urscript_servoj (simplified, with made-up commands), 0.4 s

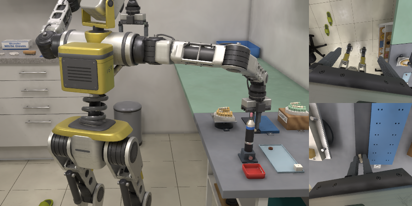R joints 84 103 -109 92 -89 65 -45, 250 -588 24, 0 0 -100, 54 -84 0, 14. L joints 122 12 -95 85 121 -94 73, 404 -3 334, 0 0 -100, 0 -100 0, 110. Torso joints 414. Base. Camera -1240 -626 612, 90 29 -32, 30 -95 0
right: servoj([1.4607, 1.8014, -1.9089, 1.6022, -1.5534, 1.1266, -0.7798])
right: rq_move(223)
left: servoj([2.1260, 0.2146, -1.6657, 1.4901, 2.1074, -1.6418, 1.2705])
left: rq_move(0)
set_torso([0.414])
set_base([0.000, 0.000, 0.0000])

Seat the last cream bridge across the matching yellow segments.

right: servoj([1.4550, 1.7951, -1.9190, 1.5954, -1.5496, 1.1107, -0.7817])
set_base([0.000, 0.000, 0.0001])
